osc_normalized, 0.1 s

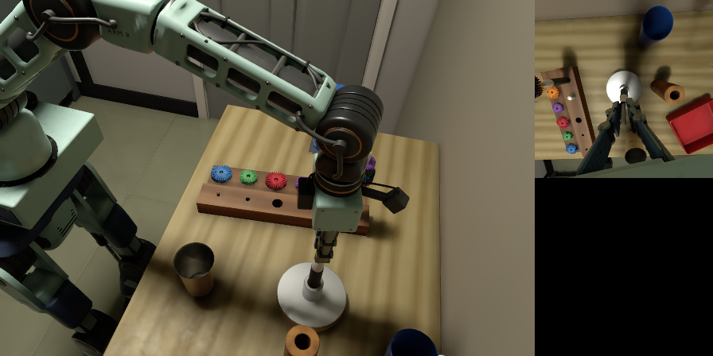R 656 -24 208, 1 1 -100, 26 -97 -1, 15. Base. Camera 663 -387 808, -18 61 -77, 96 30 1

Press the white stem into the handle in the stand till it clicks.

[0.000, 0.000, 0.006, 0.000, 0.000, 0.000, 0.43, 0.000, 0.000, 0.000]
